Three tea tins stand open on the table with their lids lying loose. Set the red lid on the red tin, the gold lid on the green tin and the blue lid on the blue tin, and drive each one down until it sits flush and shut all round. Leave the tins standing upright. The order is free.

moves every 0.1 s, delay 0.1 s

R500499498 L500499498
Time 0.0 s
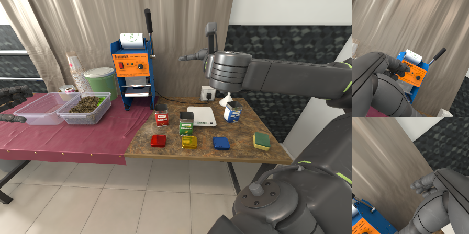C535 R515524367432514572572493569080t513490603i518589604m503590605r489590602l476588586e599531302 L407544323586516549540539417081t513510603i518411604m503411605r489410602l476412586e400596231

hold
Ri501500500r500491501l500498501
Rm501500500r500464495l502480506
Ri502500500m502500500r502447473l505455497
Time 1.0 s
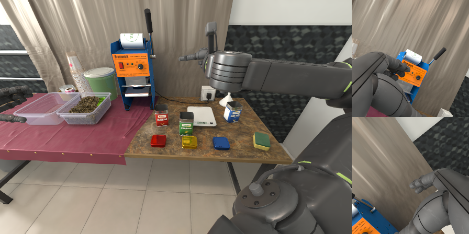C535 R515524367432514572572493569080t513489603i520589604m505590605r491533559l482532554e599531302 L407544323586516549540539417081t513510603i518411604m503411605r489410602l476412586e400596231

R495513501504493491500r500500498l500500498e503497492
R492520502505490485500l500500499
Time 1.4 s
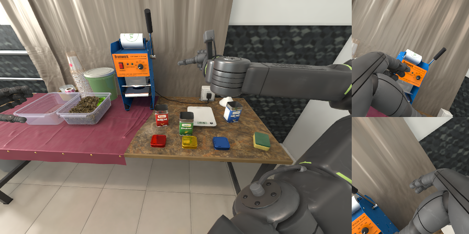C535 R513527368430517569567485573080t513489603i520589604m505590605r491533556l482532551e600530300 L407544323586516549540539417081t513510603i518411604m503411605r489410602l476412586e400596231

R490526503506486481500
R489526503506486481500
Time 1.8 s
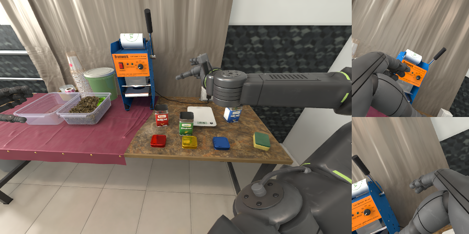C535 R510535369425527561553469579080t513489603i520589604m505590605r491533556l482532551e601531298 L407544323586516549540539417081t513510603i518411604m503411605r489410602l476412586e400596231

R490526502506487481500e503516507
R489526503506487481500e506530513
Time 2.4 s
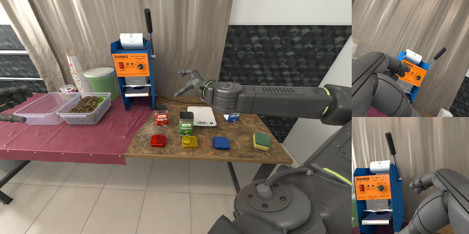C535 R504550370425548546517447583080t513489603i520589604m505590605r491533556l482532551e602540302 L407544323586516549540539417081t513510603i518411604m503411605r489410602l476412586e400596230

R487526502507487481500e496511512
R488526502506487481500e496508511
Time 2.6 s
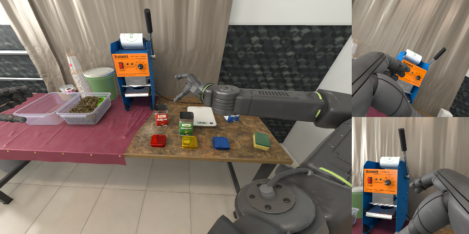C535 R502555371427554542505443582080t513489603i520589604m505590605r491533556l482532551e602543303 L407544323586516549540539417081t513510603i518411604m503411605r489410602l476412586e400596230

R488525502506487481500e494506512
R488525502506486481500
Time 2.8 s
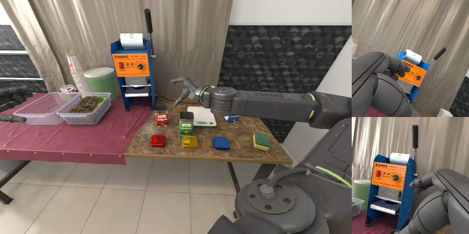C535 R500560371430560539492440579080t513489603i520589604m505590605r491533556l482532551e601545305 L407544323586516549540539417081t513510603i518411604m503411605r489410602l476412586e400596230

R488525502507486481500
R488526502507486482500
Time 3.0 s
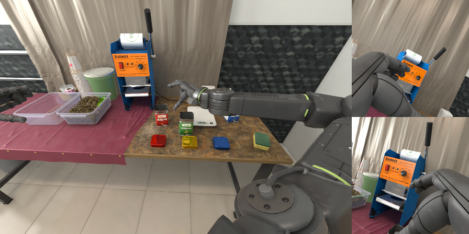C535 R498564372434566536480439576080t513489603i520589604m505590605r491533556l482532551e600545307 L407544323586516549540539417081t513510603i518411604m503411605r489410602l476412586e400596230

R487526502507487482500
R487526502506487482500
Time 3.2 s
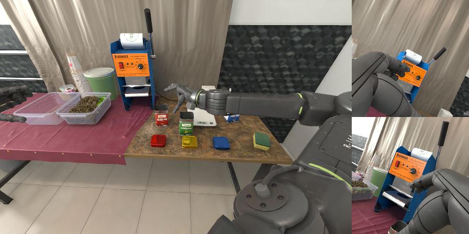C535 R496568372439572533467439572080t513489603i520589604m505590605r491533556l482532550e599545309 L407544323586516549540539417081t513510603i518411604m503411605r489410602l476412586e400596230

R487526502506487481500
R487525502506486481500
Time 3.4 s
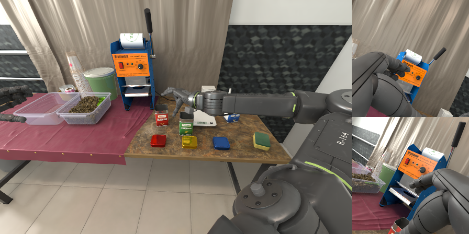C535 R495572373443575532459440568080t513489603i520589604m505590605r491533556l482532550e597545312 L407544323586516549540539417081t513510603i518411604m503411605r489410602l476412586e400596230

R488525502507487481500
R488525502507487481500
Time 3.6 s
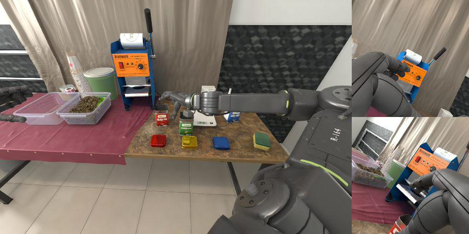C535 R492578373450581530444444561080t513489603i520589604m505590605r491533556l482532550e594544315 L407544323586516549540539417081t513510603i518411604m503411605r489410602l476412586e400596230

R488526501507487481500
R487526501506486481500
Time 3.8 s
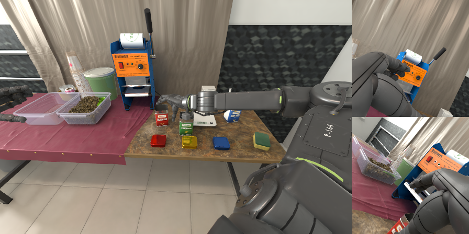C535 R491582374457585530434448554080t513489603i520589604m505590605r491533556l482532550e591542317 L407544323586516549540539417081t513510603i518411604m503411605r489410602l476412586e400596230

R486527501506486482500
R486527501506486482500
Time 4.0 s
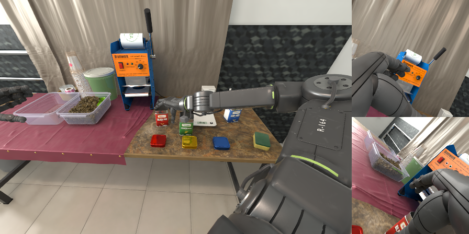C535 R489587375465589530425454547080t513489603i520589604m505590605r491533556l482532550e587538320 L407544323586516549540539417081t513510603i518411604m503411605r489410602l476412586e400596230

R486527501506486482500
R486527501507486481500
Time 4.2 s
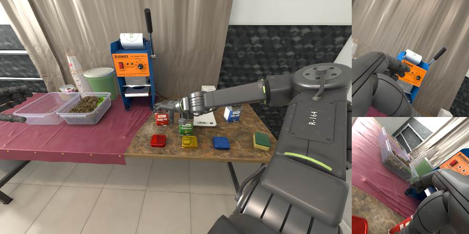C535 R487591375472591531417461540080t513489603i520589604m505590605r491533556l482532550e582533323 L407544323586516549540539417081t513510603i518411604m503411605r489410602l476412586e400596230

R486526500507487481500
R486527500507487481500
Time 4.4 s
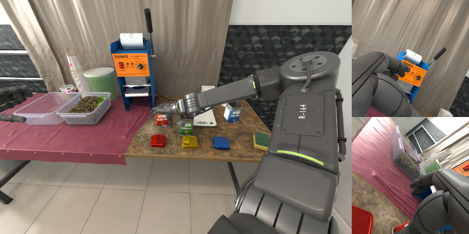C535 R485596376479592532410469532080t513489603i520589604m505590605r491533556l482532550e574528325 L407544323586516549540539417081t513510603i518411604m503411605r489410602l476412586e400596230

R487527500506487481500
R487527501506486482500
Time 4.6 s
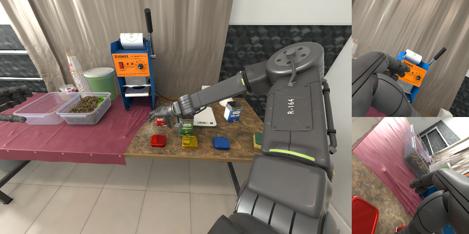C535 R483601376487593534405478524080t513489603i520589604m505590605r491533556l482532550e567525327 L407544323586516549540539417081t513510603i518411604m503411605r489410602l476412586e400596230

R487526501506486482500
R489521500505489485500
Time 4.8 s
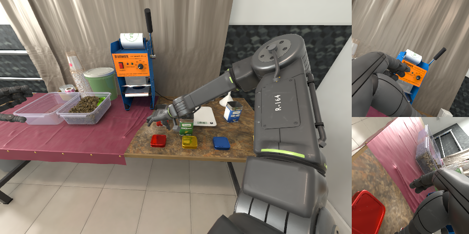C535 R481605376494593537402487516080t513489603i520589604m505590605r491533556l482532550e558521329 L407544323586516549540539417081t513510603i518411604m503411605r489410602l476412586e400596230

hold
R497505499502497496500
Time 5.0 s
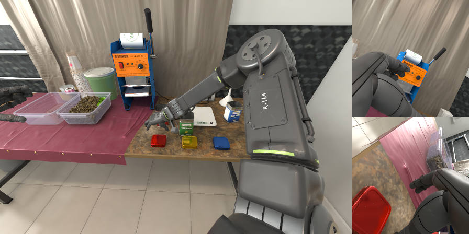C535 R479609377500592539400497508080t513489603i520589604m505590605r491533556l482532550e550520330 L407544323586516549540539417081t513510603i518411604m503411605r489410602l476412586e400596230

hold
hold
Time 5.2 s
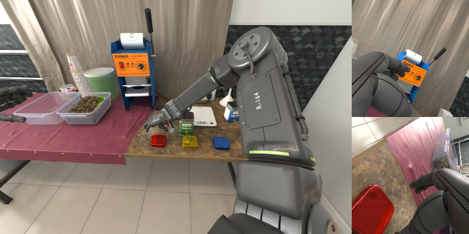C535 R479611377502592540400500506080t513489603i520589604m505590605r491533556l482532550e547519330 L407544323586516549540539417081t513510603i518411604m503411605r489410602l476412586e401596230

R501499499
hold
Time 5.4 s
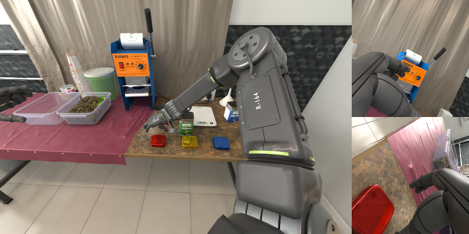C535 R479611377502591541400500505080t513489603i520589604m505590605r491533556l482532550e547519330 L407544323586516549540539417081t513510603i518411604m503411605r489410602l476412586e400596230

hold
R501507499
R502520499
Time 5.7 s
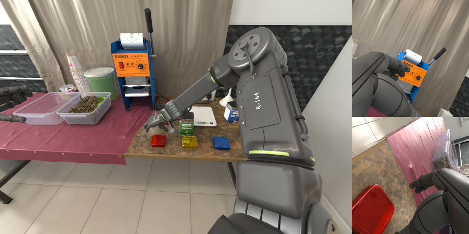C535 R479611377502591541400500505080t513489603i520589604m505590605r491533556l482532550e547519330 L407544323586516549540539417081t513510603i518411604m503411605r489410602l476412586e400596230

R503532499
R503537499
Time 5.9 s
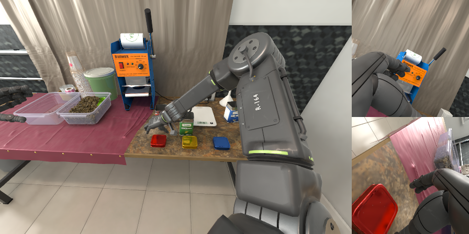C535 R479614377502591541400500505080t513489603i520589604m505590605r491533556l482532550e548521332 L407544323586516549540539417081t513510603i518411604m503411605r489410602l476412586e400596230

R503534499
R502529499
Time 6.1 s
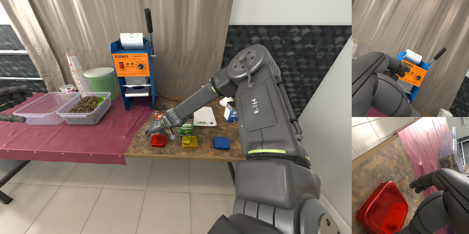C535 R479621377503591540400500505080t513489603i520589604m505590605r491533556l482532550e550528334 L407544323586516549540539417081t513510603i518411604m503411605r489410602l476412586e400596230

R502520499
R501511499
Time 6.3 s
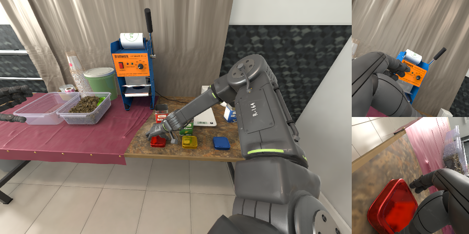C535 R479626377503591541400500505080t513489603i520589604m505590605r491533556l482532550e551533336 L407544323586516549540539417081t513510603i518411604m503411605r489410602l476412586e400596230

hold
Ri500498501
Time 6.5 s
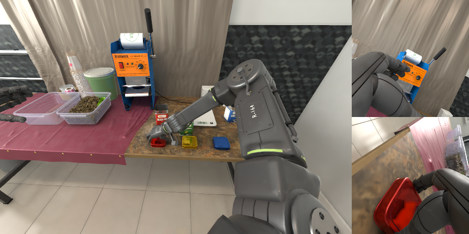C535 R480628377502591541400500505080t513489603i520589604m505590605r491533556l482532550e552536337 L407544323586516549540539417081t513510603i518411604m503411605r489410602l476412586e400596230

Rt500505501i500497501m500495500
hold
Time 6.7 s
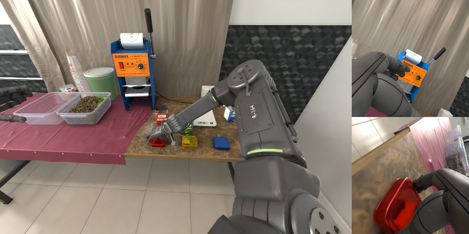C535 R480628377502591541400500505080t513489603i520589604m505589605r491533556l482532550e552536337 L407544323586516549540539417081t513510603i518411604m503411605r489410602l476412586e400596230

Rt500499500m500495500
Rm500495500
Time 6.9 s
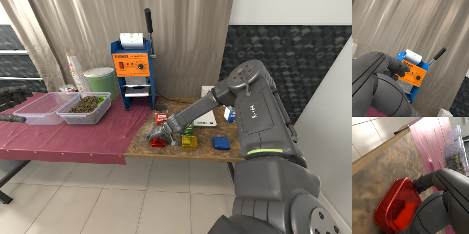C535 R480628377502591541400500505080t513492604i520588605m505585605r491533556l482532550e552537337 L407544323586516549540539417081t513510603i518411604m503411605r489410602l476412586e400596230

Ri500499500m500495500
Rt500515503i500495501r500501499l500500499
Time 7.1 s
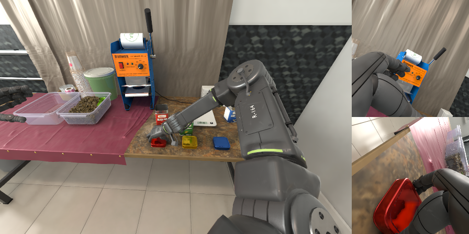C535 R480628377502591541400500505080t513489603i520587605m505583605r491533556l482532550e552537337 L407544323586516549540539417081t513510603i518411604m503411605r489410602l476412586e400596230

Rt501533503i499487503m500491500r500500498l500500498
Rt502546499i499479503m500482499r500500497l501500498
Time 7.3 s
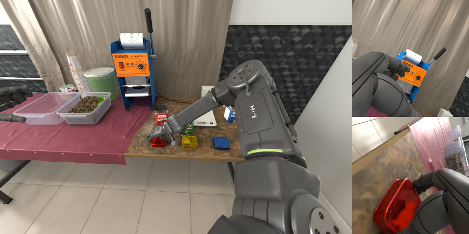C535 R480628377502591541400500505080t513492604i520586605m505583605r491534555l482533550e552537337 L407544323586516549540539417081t513510603i518411604m503411605r489410602l476412586e400596230

Rt502546497i499477503m500477498l501501498
Rt502544497i499476503r500500498l501501498
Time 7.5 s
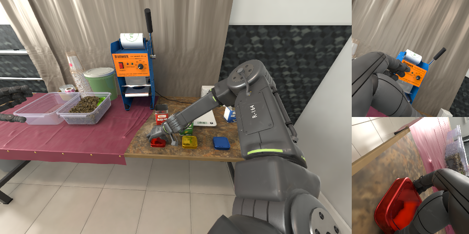C535 R480628377502591541400500505077t513495605i519585605m505584605r492533553l482533548e552536338 L407544323586516549540539417081t513510603i518411604m503411605r489410602l476412586e400596230

Rr500500498l501500498
Rr500500498l500500498
Rr500500498l500500498
hold
R500496500r500500498l500500498
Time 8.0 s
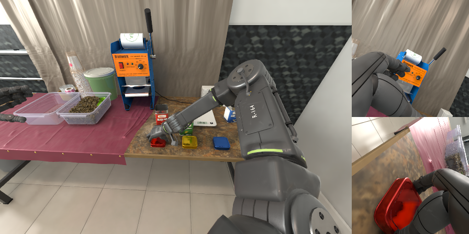C535 R480628377502591541400500505077t512495605i519585605m506584605r492533551l482533546e552536337 L407544323586516549540539417081t513510603i518411604m503411605r489410602l476412586e400596230

R500481502501499501500
R500464507501498501500
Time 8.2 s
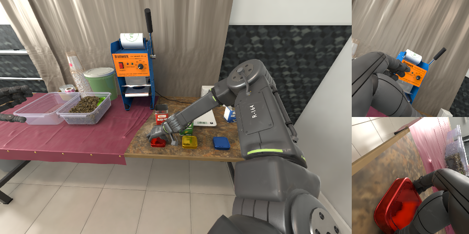C535 R480627377502591540400500505077t513495605i520585605m506584605r492533549l482533545e552536337 L407544323586516549540539417081t513510603i518411604m503411605r489410602l476412586e400596230

R501448514502496502500r500501499l500501499
R502439521503495502500
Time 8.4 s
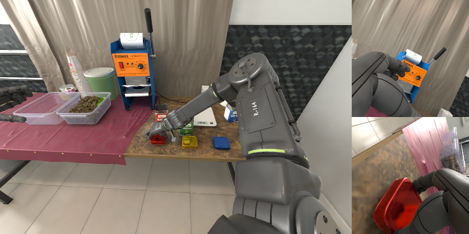C535 R480623378501591541400499504077t513495605i520585605m506584605r492533549l482533544e552532336 L407544323586516549540539417081t513510603i518411604m503411605r489410602l476412586e400596230

R503437528503495503500
R504439535503494503500
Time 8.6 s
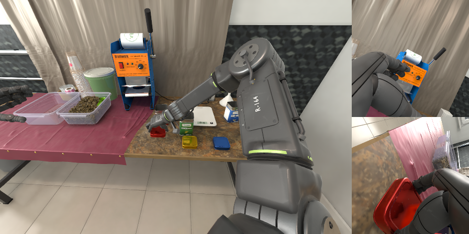C535 R480614381499591542400498502077t512495605i520585605m506584605r492534548l482534543e549524333 L407544323586516549540539417081t513510603i518411604m503411605r489410602l476412586e400596230

R504447544503494503500t502543497r500501499l500501499
R505458552504494503500
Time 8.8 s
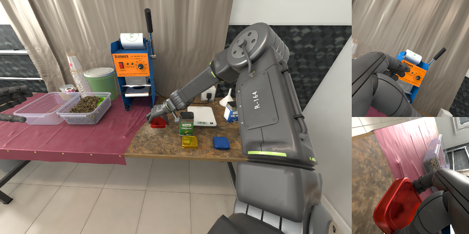C535 R480602388495590544400495497077t512495605i520585605m506584605r492534548l482534543e546517329 L407544323586516549540539417081t513510603i518411604m503411605r489410602l476412586e400596230

R505472558504494503500
R505485560504494502500
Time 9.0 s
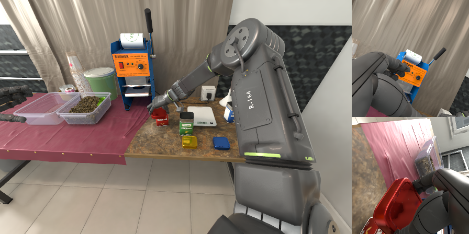C535 R481596395492589545400494494077t512495605i520585606m506584605r492535548l482535543e541515328 L407544323586516549540539417081t513510603i518411604m503411605r489410602l476412586e400596230

R505495555503495502500r499501499
R504501544
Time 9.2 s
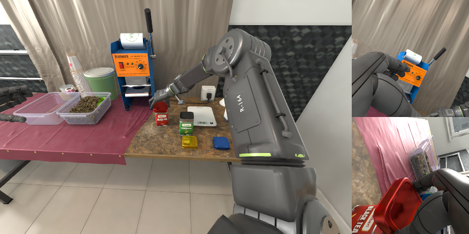C535 R481593405489588546401493491077t512495605i520585606m506584605r492535547l482535543e537519331 L407544323586516549540539417081t513510603i518411604m503411605r489410602l476412586e400596230

R503502527502498501500
hold
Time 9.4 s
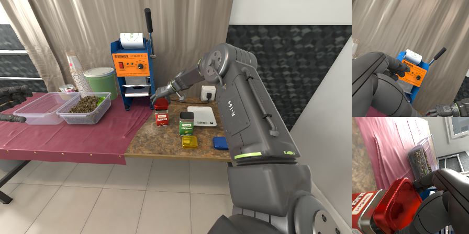C535 R482593413487588546401492488077t512495604i520585606m506584605r491536547l481535542e534525334 L407544323586516549540539417081t513510603i518411604m503411605r489410602l476412586e400596230

hold
hold
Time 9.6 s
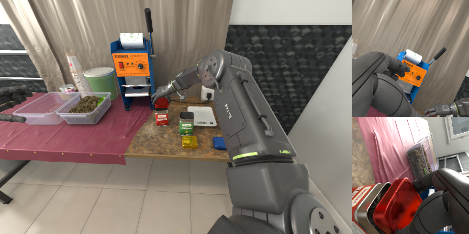C535 R482593416487587547401492487077t512495604i520585606m506584605r491536547l481535542e533529336 L408544323586516549540539417081t513510603i518411604m503411605r489410602l476412586e400596230

hold
hold
hold
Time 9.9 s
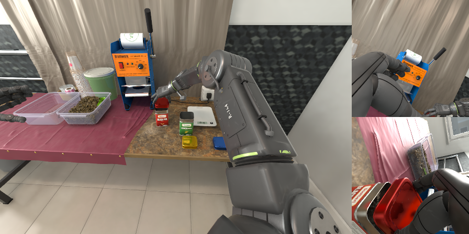C535 R482593417487587547401492487077t512495604i520585606m506584605r491536547l481535542e533529336 L407544323586516549540539417081t513510603i518411604m503411605r489410602l476412586e400596230

hold
R500498498
hold
R500498498
hold
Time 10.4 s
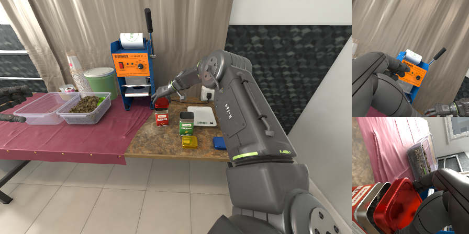C535 R482593417487587547401492487077t512495604i520585606m506584605r491536547l481535542e533529336 L407544323586516549540539417081t513510603i518411604m503411605r489410602l476412586e400596230

hold
R500505498497501500500
R499512499495502500500t503543497m499476498
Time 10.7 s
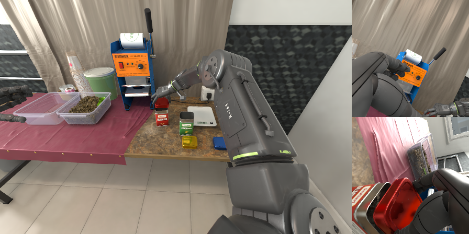C535 R482593417487587547401492487077t512495604i520585606m506584605r491536547l481535542e533529336 L407544323586516549540539417081t513510603i518411604m503411605r489410602l476412586e400596230

R499515499495502499500
R499513500
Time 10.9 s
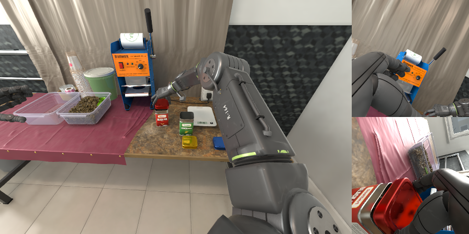C535 R482595417487589544401491489077t513495604i520585606m505584605r491536547l481535542e532530336 L407544323586516549540539417081t513510603i518411604m503411605r489410602l476412586e400596230

R498509500
R496505501
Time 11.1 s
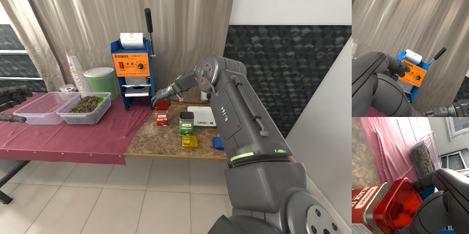C535 R482598417488590543401492489077t513495604i520585606m505583605r491536547l481535542e531532337 L407544323586516549540539417081t513510603i518411604m503411605r489410602l476412586e400596230

R496503501499500499500
R497502501498500498500e494511503
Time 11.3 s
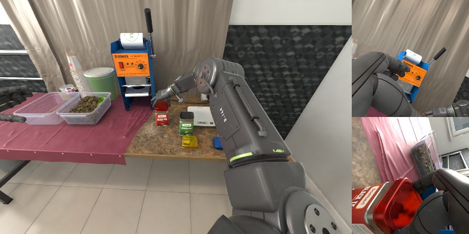C535 R481599417488590543401492489077t513495604i520585606m505583605r491536547l481535542e531533337 L407544323586516549540539417081t513510603i518411604m503411605r489410602l476412586e400596230

R498504500496500495500e494514504
R499505499495500494500e494516505
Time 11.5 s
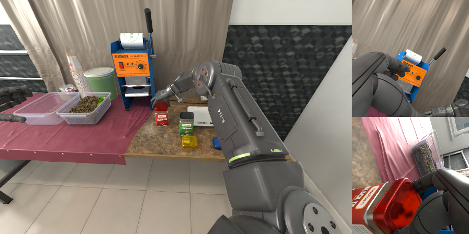C535 R481599417489590541401493490077t513494604i520585606m505583605r491536547l481535542e529534338 L407544323586516549540539417081t513510603i518411604m503411605r489410602l476412586e400596230

R500504499496500494500e495515505
Re496509502
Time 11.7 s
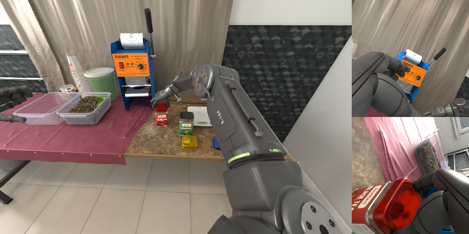C535 R481601418493592539401497490077t513494604i519585606m505583605r491536547l481535542e529536338 L407544323586516549540539417081t513510603i518411604m503411605r489410602l476412586e400596230

Rt501543497i500478502
hold
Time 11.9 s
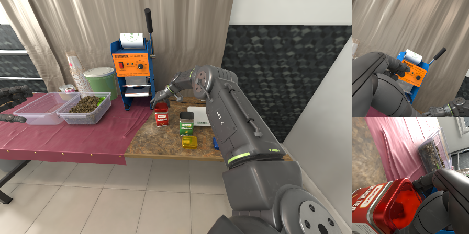C535 R481601418495593537401498490077t513494604i519585606m505583605r491536547l481535542e529538339 L407544323586516549540539417081t513510603i518411604m503411605r489410602l476412586e400596230

R500499498
hold
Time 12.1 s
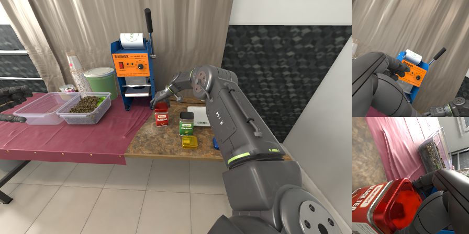C535 R481601418495593537401499490076t513494604i520583606m505583605r491536547l481535542e528538339 L408544323586516549540539417081t513510603i518411604m503411605r489410602l476412586e400596230

R500501498
R500504498499500499500
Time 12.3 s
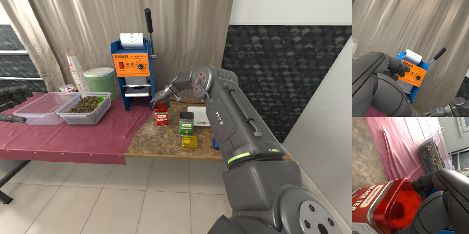C535 R481601418495593537401499490076t513494604i520583606m505583605r491536547l481535542e528538339 L408544323586516549540539417081t513510603i518411604m503411605r489410602l476412586e400596230

R500508498498500498500
R501510497
